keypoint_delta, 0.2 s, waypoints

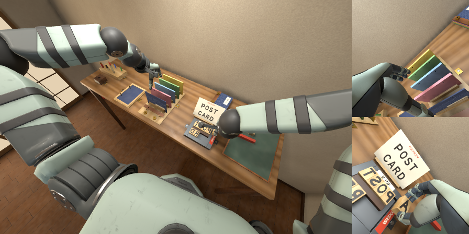R 198 516 253, -4 100 -6, 49 8 87, 30, tips 12 18 104, 20 61 105, 5 61 105, -8 36 47. L -100 388 459, 0 100 0, -37 0 -93, 81, tips 13 10 103, 18 -89 104, 3 -89 105, -11 -90 102. Base. Camera 592, 0 84 54, 100 0 0

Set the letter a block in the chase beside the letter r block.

R459503497504500512492498485t501512498i500494499m500494498r500500500 L500500500500500500500499500 B500500500
